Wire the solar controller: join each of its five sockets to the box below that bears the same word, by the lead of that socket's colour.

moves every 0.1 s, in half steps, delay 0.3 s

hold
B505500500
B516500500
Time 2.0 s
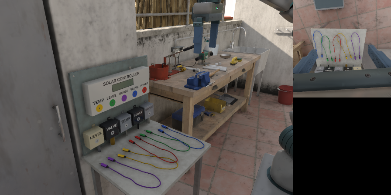C522 R539522409499600500441499420110e614509400

B527500500
B528500500
B517500500
hold
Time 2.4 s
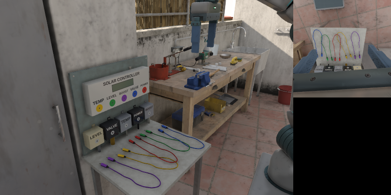C522 R537522410499600500441499420110e612509401

hold
hold
hold
hold
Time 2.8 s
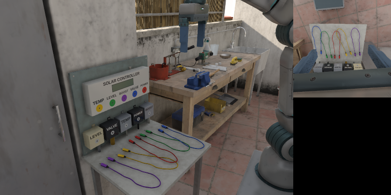C522 R530522416499600499441499420110e605509406

hold
R492514510500500500460
R481530521500500500460
R470546530500500502460
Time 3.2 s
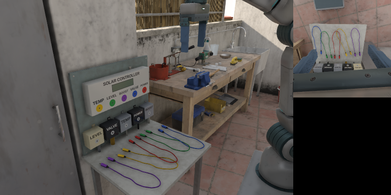C522 R531522415499600500441499420110e606509406

R467554533503500503460
R471554532503500505460
R472548530503502505488
R474546529505502505500
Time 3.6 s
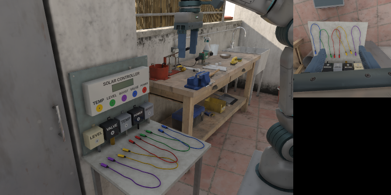C522 R526529420498600500441499420056e605509406

R474550527506500507500
R474552527506500509500
R474552529506502509500
R474552529506502507500
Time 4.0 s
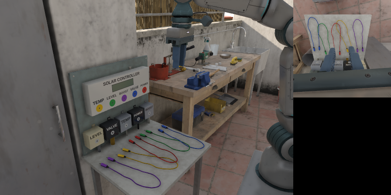C522 R520540426495600503440499420029e605509407

R476550527506502507500
R476552527506502509500
R474556527506500509500
R476554527506500507500
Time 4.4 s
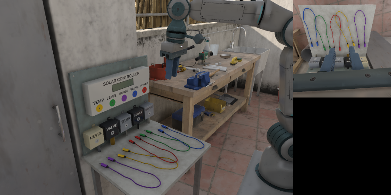C522 R514552432490599507439500421029e605509407

R477550524506502507500
R478552526506502509500
R474558529507502511500
R474556527506502509500
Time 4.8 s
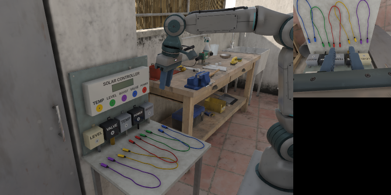C522 R509563438484598512438500421029e603510407

R477550524508502508500
R477554524508500508500
R476560527506500509500
R476556527506502509500
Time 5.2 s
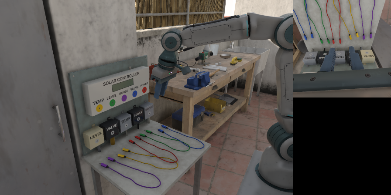C522 R504575444479596517437499422029e601510408

R477550522506502509500
R477552522506502509500
R474558527508502508500
R476556527508500508500
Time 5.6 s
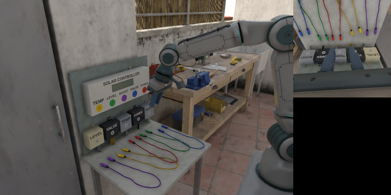C522 R499587449473594522436500423029e596511409

R479550522506500509500
R479552524506502509500
R476558527506502507500
R475556525506502507500
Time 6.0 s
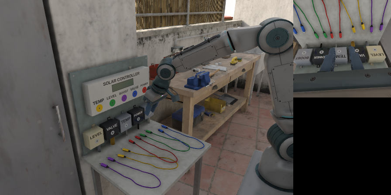C522 R493598454468591527436500423029e590513410

R477550524506500507500
R477550522506500507500
R475554525506502507500
R475556525506502507500
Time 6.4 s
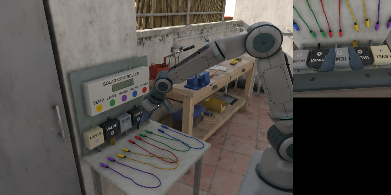C522 R488610460463588531435500424029e582516412

R477552524506502507500
R477548524505500505500
R477548522505500505500
R475554525
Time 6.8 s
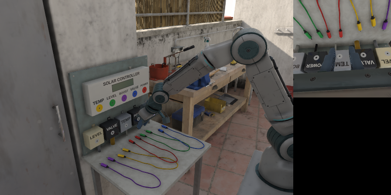C522 R483622465460585535434500425029e573521413

R473556525
R475550525500500502500
R480536519
R490518509
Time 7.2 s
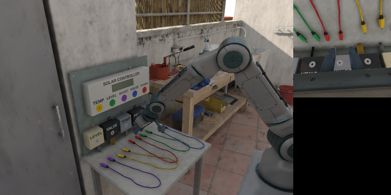C522 R478633470458582538434500425029e563527414

hold
R502500500
hold
R499502502
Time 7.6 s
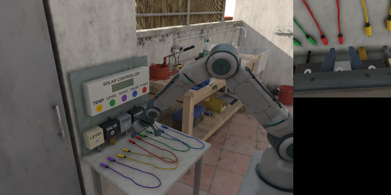C522 R474639473457582538434500425029e556533417

R496512507
R490524511
R485530514
R484532517
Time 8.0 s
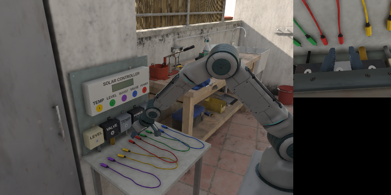C522 R474640473457582538434500425029e556533417

R486534518
R485534516
R487530514
R489524513
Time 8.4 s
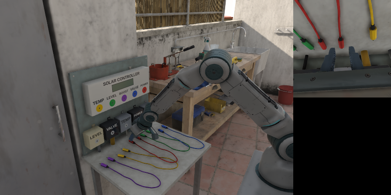C522 R471646477457582538434500425029e552538420

R494516510
hold
hold
R500498500500502500472
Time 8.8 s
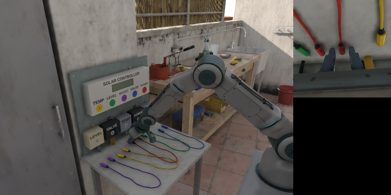C522 R469652480457582538434500425029e548543423

hold
R500500500500500500500
hold
hold
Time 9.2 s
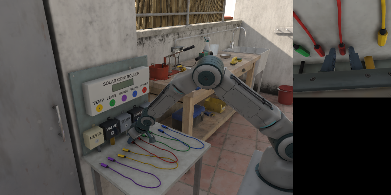C522 R468653480457582538433500426013e547544423

hold
R504486501
R511470501
R518460506
R523460509
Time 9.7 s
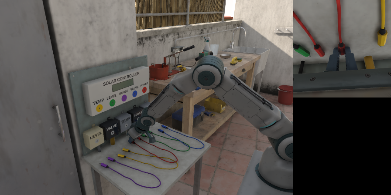C522 R468652480457582538433500425012e547544423

R528464512500500498500
R532466513
R534470514
R535472516
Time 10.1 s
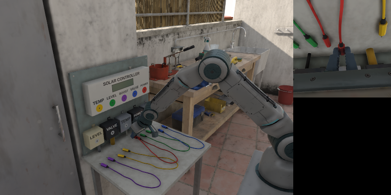C522 R472645481457582538433500425012e552538423

R535476518498502499500
R536478520
R537478524
R534480527
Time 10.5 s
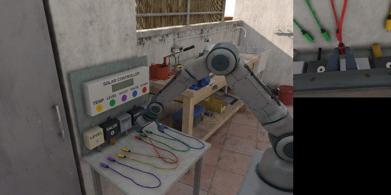C522 R480638484458582538433500426012e559533425

R527484534500500498500
R518490539
R505494538
R493500531
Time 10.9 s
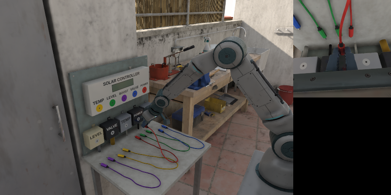C522 R487634490459583538433500426012e566528429

R490502517
hold
hold
hold
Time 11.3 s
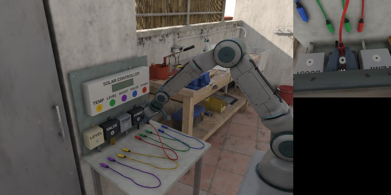C522 R488633497459583537433500426012e568529435

R492498510
R484498518
R482498519
R484498517
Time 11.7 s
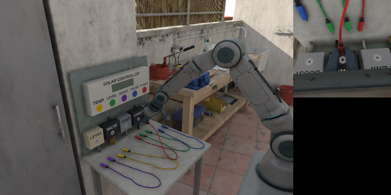C522 R487633497459583537433500426012e568530435

R485498514
R487500514
R487498514
R485498514
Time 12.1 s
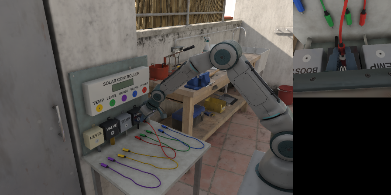C522 R484633501459583537433500426012e566532438

R482498519
R480498519
R480498519
hold
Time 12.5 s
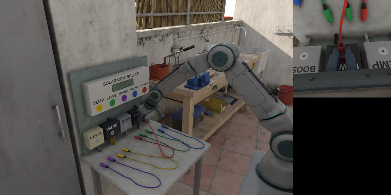C522 R481633503460584537433500426012e565534441

hold
R492498508
R497498503
R500498500
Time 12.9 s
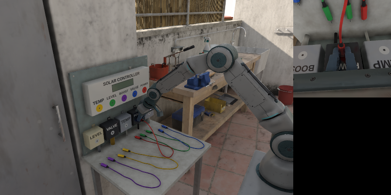C522 R480633504461585536433500426012e564536442

R505498497
R505498497
hold
hold
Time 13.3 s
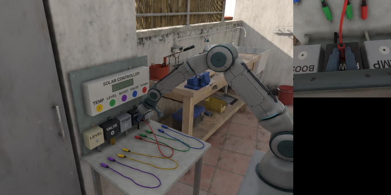C522 R480633504459584537433500426012e564535441

R504498499498500499516
R502498500
hold
R498500500
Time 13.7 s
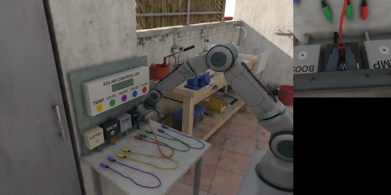C522 R480633504459583537433500426015e565534441

hold
hold
hold
hold
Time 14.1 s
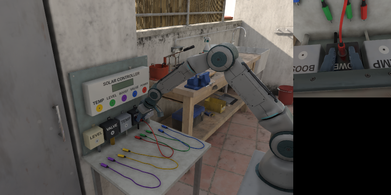C522 R480633504459584537433500426028e565535441

R509486494
R517470485
R522458474
R523462467
R517472463500498500500
R512480458502494500500
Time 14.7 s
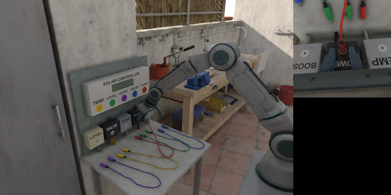C522 R481631503459584537433500426028e567532440

R502490452502492500500
R496496450500490502500
R489502449500490500500
R488506452500490500500
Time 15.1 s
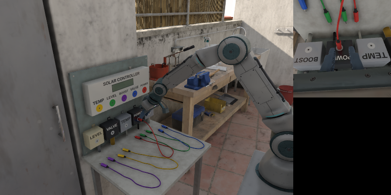C522 R486623495458583536434500425028e572526434

R483510451500490500500
R482512453500490502500
R480514453500488502500
R480518453500488500500
